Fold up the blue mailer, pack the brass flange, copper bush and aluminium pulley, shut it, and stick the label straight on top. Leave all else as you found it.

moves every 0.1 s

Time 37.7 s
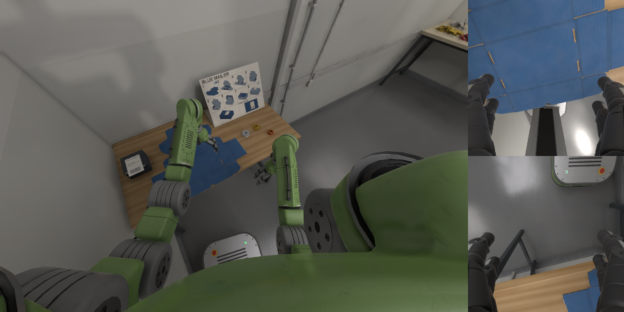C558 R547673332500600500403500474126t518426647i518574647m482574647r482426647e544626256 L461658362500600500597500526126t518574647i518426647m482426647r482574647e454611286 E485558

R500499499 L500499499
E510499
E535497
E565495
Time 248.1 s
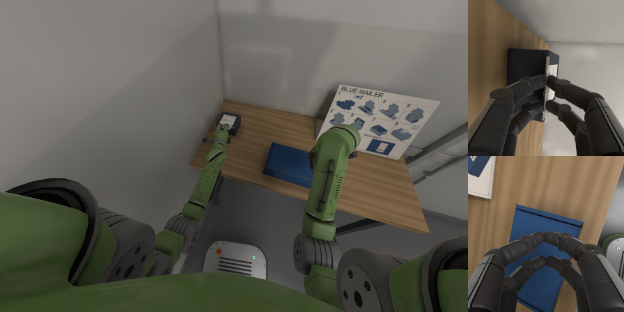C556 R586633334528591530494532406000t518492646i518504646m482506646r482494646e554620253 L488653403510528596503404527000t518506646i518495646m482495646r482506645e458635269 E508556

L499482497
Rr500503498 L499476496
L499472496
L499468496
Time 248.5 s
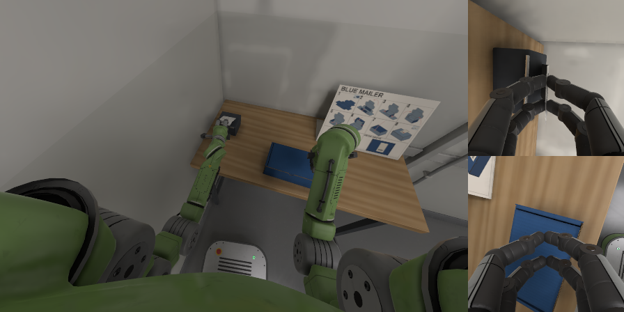C556 R586633334528591530494532406000t518492646i518505646m482506646r482493646e554620253 L488645402510528596503404528000t518506646i518495646m482495646r482506645e458633269 E508556

L499468494
L499477491500499500500
L501487487500497500500
Rt500502499m500497499 L505493482500496500500
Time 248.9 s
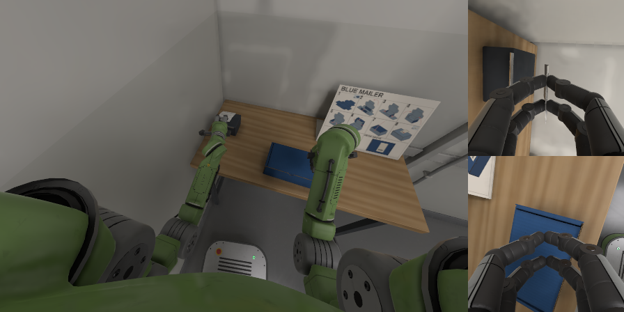C556 R586633334528591530494532406000t518492646i518505646m482506646r482493646e554620253 L488635399508528596502404528000t518506646i518495646m482495646r482506645e458632267 E508556

L509495476500496500500
L513496470500496500500
L517497465500496500500
Rm500497498 L521497459501496500500
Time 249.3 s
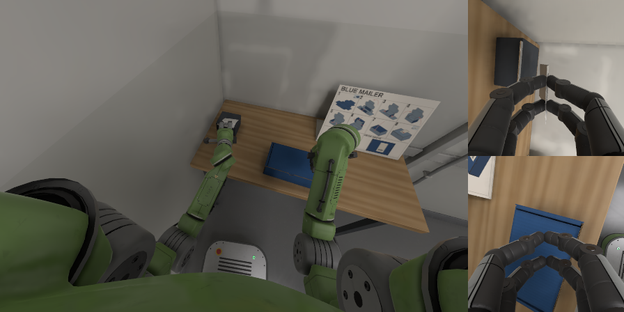C556 R586633334528591530494532406000t518492646i518505646m482506646r482493646e554620253 L494633385502528596500404528000t518506646i518495646m482495646r482506645e456633260 E508556

L525498454501497500500
L529499450500497500500
Rt500497501i500504501m500505501r500496501 L531499446500496500500
Rt500501501i500502501m500502501r500498501 L534499441500496500500
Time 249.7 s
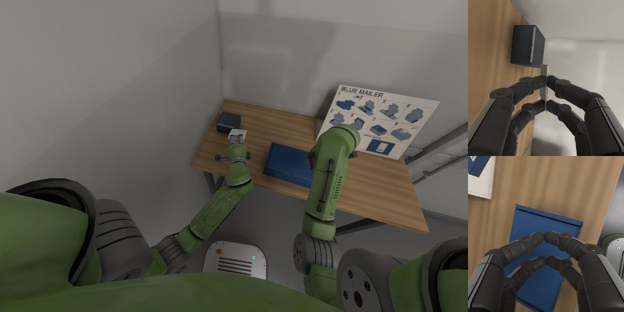C556 R586633334528591530494532406000t518490646i518506646m482508646r482492646e554620254 L505632363497527596499404527000t518506646i518495646m482495646r482506645e452633253 E508556

Ri500501501 L532499445500497500500
Rt500503500 L519499467500498500500
Rt500503500i500499500m500498500r500502500 L506500489
Ri500498500m500498500
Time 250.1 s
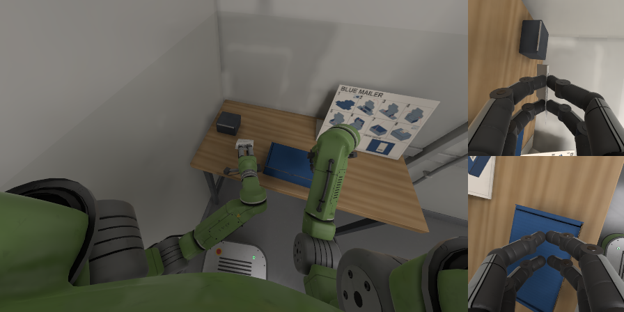C556 R586633334528591530494532406000t518493647i518507647m482508646r482492646e554620254 L512632351494527596498404527000t518506646i518495646m482495646r482506645e451633252 E508556

Rt500505497i500491496m500494497r500506497
Rt500515492i500477488m500481489r500519489
Rt500514492i500479488m500482490r500518490 L500499498
Rt500506497i500490495m500493497r500507497 L500500498
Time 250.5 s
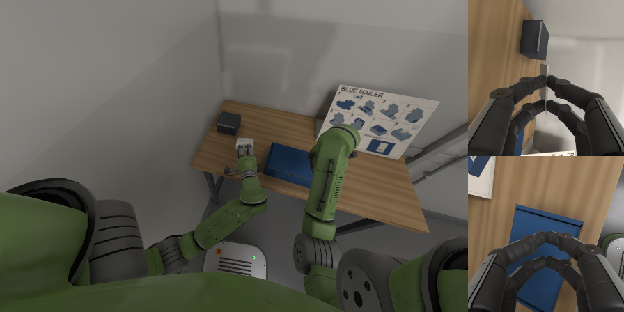C556 R586633334528591530494532406000t518494646i518505646m482505645r482495645e554620254 L512632351494527596498404527000t518506646i518495646m482495646r482506645e452633252 E508556

Rt500501499i500496498m500499500r500501500 L500501499
Rm500499500r500501500
Ri500496498m500499499r500501499
hold
Rr500502499
